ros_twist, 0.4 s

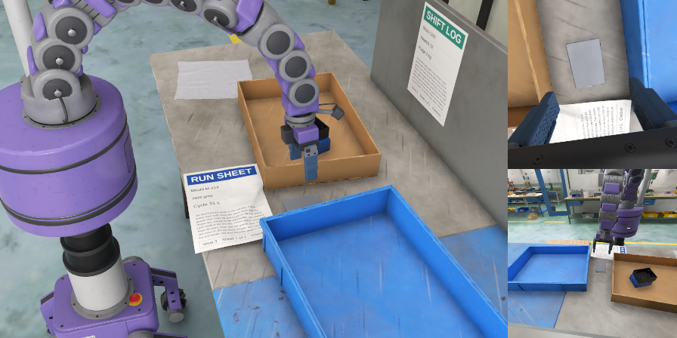R 571 -197 144, 7 -10 -99, 6 -99 11, 88. Base. Camera 206 -1153 978, 19 74 -64, 97 -25 -1

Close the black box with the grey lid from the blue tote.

twist: {linear: {x: -0.005, y: -0.010, z: -0.027}, angular: {x: 0.03, y: -0.03, z: -0.01}}
gripper: {position: 0.088}
cmd_vel: {linear: {x: 0.000, y: 0.000}, angular: {z: 0.000}}
